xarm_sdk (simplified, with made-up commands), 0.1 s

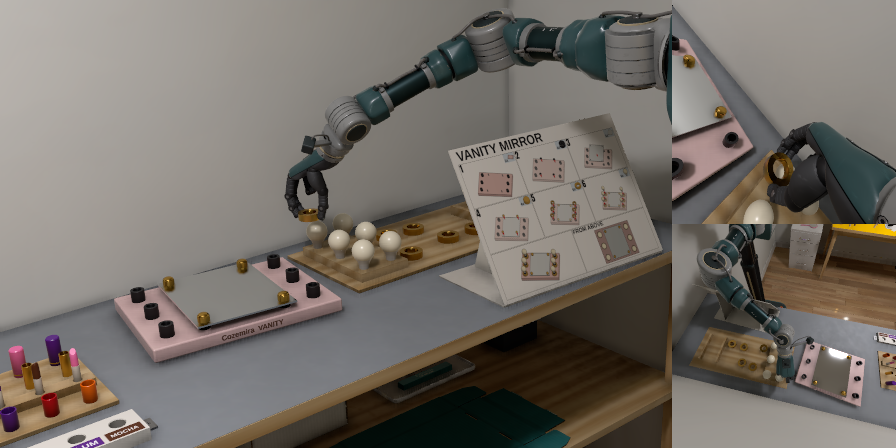R 355 -732 122, -1 0 -100, 31 -95 0, 41, tips 15 17 124, 24 73 126, 6 72 125, -10 43 56, -22 42 51. Base. Camera 1253 727 677, -52 -79 -32, -82 57 -7
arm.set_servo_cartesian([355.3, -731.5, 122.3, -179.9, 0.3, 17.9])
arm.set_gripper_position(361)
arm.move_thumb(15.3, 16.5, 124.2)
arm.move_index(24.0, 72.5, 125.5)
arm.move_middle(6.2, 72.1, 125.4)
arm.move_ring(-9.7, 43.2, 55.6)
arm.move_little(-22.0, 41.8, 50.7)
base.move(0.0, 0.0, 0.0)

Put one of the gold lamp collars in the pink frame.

arm.set_servo_cartesian([415.0, -731.8, 111.3, -180.1, -0.1, 21.2])
arm.set_gripper_position(232)
arm.move_thumb(15.9, 28.2, 122.3)
arm.move_index(22.8, 66.4, 123.8)
arm.move_middle(6.5, 66.5, 123.2)
arm.move_ring(-9.8, 42.5, 55.7)
arm.move_little(-21.6, 41.4, 51.0)
